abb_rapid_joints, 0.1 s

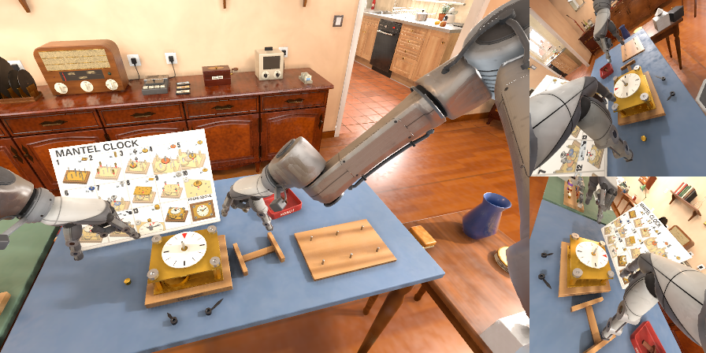R joints 105 59 -131 122 17 -16 90, 579 -105 158, 3 2 -100, 65 76 4, 73, tips 9 -10 133, 16 112 134, 6 47 80, -11 43 71. L joints 101 69 -131 102 -12 25 90, 587 208 163, 1 -3 -100, -25 97 -3, 70, tips 9 8 133, 16 -109 135, 7 -47 80, -11 -43 71. Torso joints 726. Base. Camera 140 -23 638, 76 -23 -61, -28 -96 0
T_ROB_R: MoveAbsJ [105.1,59.4,-130.8,121.7,16.7,-16.3,90.4], vmax, fine, tool0;
T_ROB_R: g_MoveTo 73.4;
T_ROB_R: Set_thumb [8.7,-10.3,132.9];
T_ROB_R: Set_index [16.4,112.0,134.2];
T_ROB_R: Set_middle [6.2,46.6,79.8];
T_ROB_R: Set_ring [-10.6,43.2,71.3];
T_ROB_L: MoveAbsJ [101.1,68.9,-130.9,102.3,-11.9,25.4,89.8], vmax, fine, tool0;
T_ROB_L: g_MoveTo 69.7;
T_ROB_L: Set_thumb [9.1,7.8,133.5];
T_ROB_L: Set_index [16.4,-109.3,135.1];
T_ROB_L: Set_middle [6.6,-46.8,80.3];
T_ROB_L: Set_ring [-10.6,-43.4,71.4];
Set_torso [726.4];
Set_base [0.0,0.0,0.0];

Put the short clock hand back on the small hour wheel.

T_ROB_R: g_MoveTo 73.5;
T_ROB_R: Set_thumb [8.5,-10.4,132.9];
T_ROB_R: Set_index [16.4,112.2,134.1];
T_ROB_R: Set_middle [6.2,46.6,79.9];
T_ROB_R: Set_ring [-10.6,43.5,70.6];
T_ROB_L: MoveAbsJ [100.5,68.9,-131.1,110.0,-13.4,16.9,92.0], vmax, fine, tool0;
T_ROB_L: g_MoveTo 56.5;
T_ROB_L: Set_thumb [11.1,-2.4,134.0];
T_ROB_L: Set_index [16.4,-99.3,135.5];
T_ROB_L: Set_middle [6.5,-47.0,79.8];
T_ROB_L: Set_ring [-10.9,-43.6,71.4];
Set_base [0.1,0.1,0.0];
